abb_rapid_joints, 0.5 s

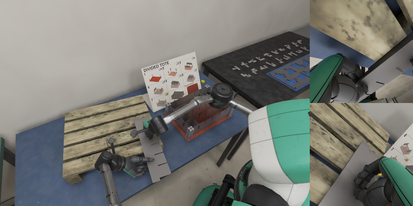R joints 110 6 -92 81 -116 98 -78, 569 51 125, -7 3 -100, 86 -50 -7, 6, tips 16 37 123, 23 58 125, 7 59 125, -10 41 62, -22 40 56. L joints 97 46 -93 72 139 -97 74, 483 143 109, -67 -75 0, 0 0 100, 0, tips 15 -39 124, 23 -53 125, 5 -53 124, -10 -40 62, -21 -40 56. Torso joints 163. Base. Camera 251 398 858, 44 -54 -72, -78 -62 -1
T_ROB_R: MoveAbsJ [109.5,6.2,-91.6,80.6,-115.6,98.1,-78.3], vmax, fine, tool0;
T_ROB_R: g_MoveTo 6.4;
T_ROB_R: Set_thumb [15.5,37.3,123.2];
T_ROB_R: Set_index [23.1,58.4,124.6];
T_ROB_R: Set_middle [6.6,59.0,125.1];
T_ROB_R: Set_ring [-9.9,41.1,61.9];
T_ROB_R: Set_little [-21.5,39.9,55.9];
T_ROB_L: MoveAbsJ [96.7,46.4,-92.9,72.0,138.6,-97.3,73.6], vmax, fine, tool0;
T_ROB_L: g_MoveTo 0.0;
T_ROB_L: Set_thumb [14.8,-39.4,123.9];
T_ROB_L: Set_index [23.3,-52.5,124.6];
T_ROB_L: Set_middle [5.5,-52.7,124.4];
T_ROB_L: Set_ring [-9.8,-40.0,62.0];
T_ROB_L: Set_little [-20.8,-39.9,55.6];
Set_torso [163.4];
Set_base [0.0,0.0,0.0];

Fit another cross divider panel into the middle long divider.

T_ROB_R: MoveAbsJ [115.4,9.8,-87.6,81.2,-111.3,102.3,-83.3], vmax, fine, tool0;
T_ROB_R: g_MoveTo 13.2;
T_ROB_R: Set_thumb [15.4,32.9,124.6];
T_ROB_R: Set_index [23.6,61.3,125.3];
T_ROB_R: Set_middle [6.6,60.6,125.1];
T_ROB_R: Set_ring [-9.9,41.1,65.3];
T_ROB_R: Set_little [-21.6,39.9,58.5];
T_ROB_L: MoveAbsJ [99.2,46.9,-91.3,72.3,139.0,-99.5,76.4], vmax, fine, tool0;
T_ROB_L: Set_thumb [17.0,-55.4,117.7];
T_ROB_L: Set_index [21.9,-46.5,121.9];
T_ROB_L: Set_middle [5.4,-47.0,121.5];
T_ROB_L: Set_ring [-9.7,-40.4,57.7];
T_ROB_L: Set_little [-21.0,-40.5,52.6];
Set_base [0.0,0.1,0.0];
